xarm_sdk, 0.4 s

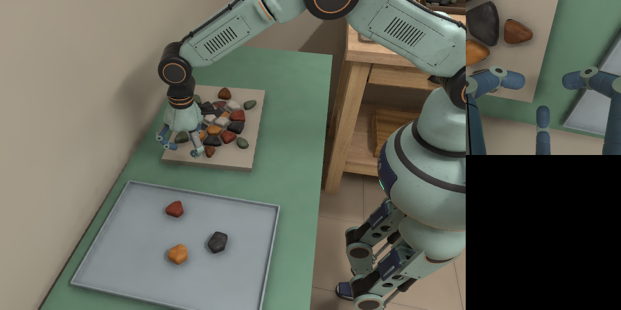R 625 32 73, 0 -1 -100, 33 94 -1, 48, tips 0 -32 133, 28 16 133, -28 16 133. Base. Camera 418 768 765, 9 -72 -69, -99 -10 -1
arm.set_servo_cartesian([624.9, 31.7, 72.9, -179.7, 0.3, 160.6])
arm.set_gripper_position(288)
arm.move_thumb(0.0, -31.8, 133.1)
arm.move_index(27.9, 16.2, 132.8)
arm.move_middle(-28.1, 15.7, 133.1)
base.move(0.0, 0.0, 0.0)

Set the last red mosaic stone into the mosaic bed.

arm.set_servo_cartesian([629.9, 154.5, 59.8, -179.6, 0.3, 158.7])
arm.set_gripper_position(290)
arm.move_thumb(0.0, -31.8, 132.7)
arm.move_index(28.0, 16.3, 132.7)
arm.move_middle(-27.9, 15.6, 133.1)
